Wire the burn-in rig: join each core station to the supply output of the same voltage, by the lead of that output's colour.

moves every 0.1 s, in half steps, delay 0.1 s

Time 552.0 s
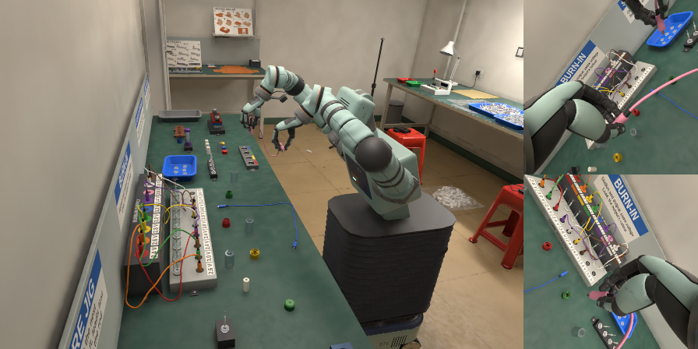C526 R491607568494598517413503451005t512529604i520547605m505547605e537584640 L519608523496600502600504504007t513472604i520453605m505453605e575585458

R497472522527462526500 L499462462500500502500
R497476524525464525500 L501470460
R499478522522470521500 L500476466
R502482518518476516500 L501480474i498505498
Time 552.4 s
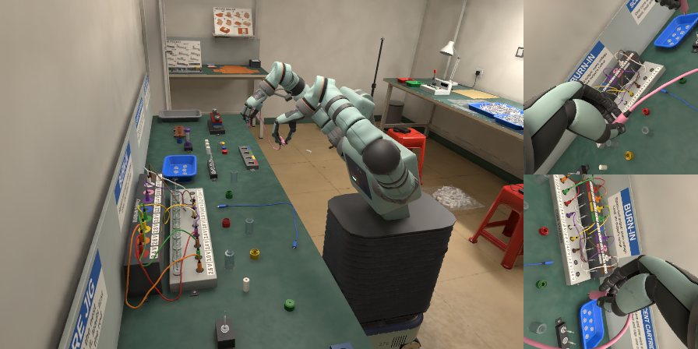C526 R489602573470591530429500430005t513529604i520547605m505547605e538585644 L518601515495600503600505504007t513472604i520453605m505453605e578586454

R500488512513484512500 L500484482
R501492506507490507500 L502488488
R501494504
R502496502500498502500 L502496498
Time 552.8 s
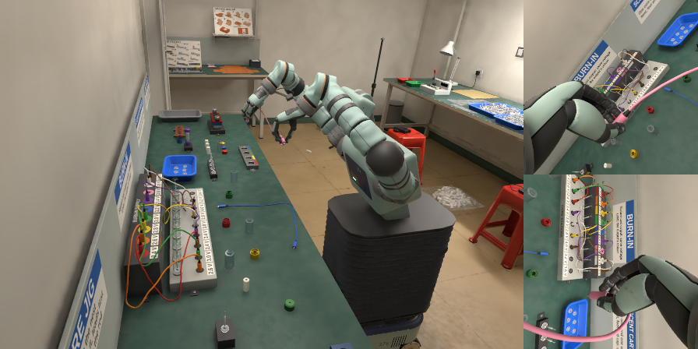C526 R488601575462587533435501424005t513529604i520547605m505547605e538586646 L518599512495600502600505504007t513472604i519452605m505453605e580586453

Lt499484495m500509495
hold
R504496501
hold
